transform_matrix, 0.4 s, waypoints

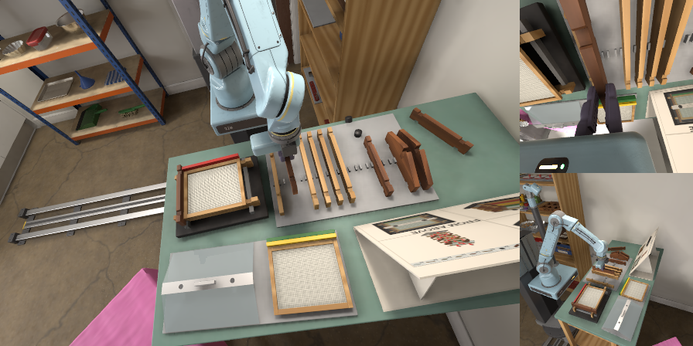R 489 152 148, 1 1 -100, -4 100 1, 11. Base. Camera 821 139 650, -51 -11 -86, 11 98 -19
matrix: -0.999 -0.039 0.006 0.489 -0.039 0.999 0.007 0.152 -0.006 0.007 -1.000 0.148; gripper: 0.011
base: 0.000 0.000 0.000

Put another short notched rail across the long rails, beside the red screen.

matrix: -1.000 -0.008 0.004 0.484 -0.008 1.000 0.001 0.046 -0.004 0.001 -1.000 0.143; gripper: 0.000
base: 0.000 -0.001 0.000
